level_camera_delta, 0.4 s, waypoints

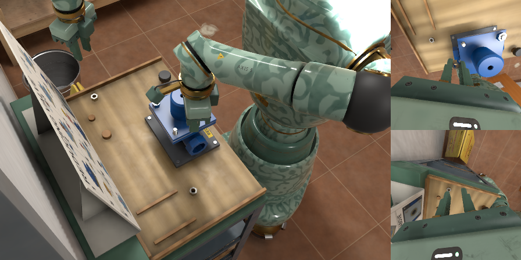R -254 751 704, 0 100 1, 45 -1 89, 27. L 27 729 481, -1 100 -1, -13 1 99, 16. Base. Camera 898, 4 84 53, 100 -4 0

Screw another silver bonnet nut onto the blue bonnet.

R500500500 L525500542501435499484 B500500500
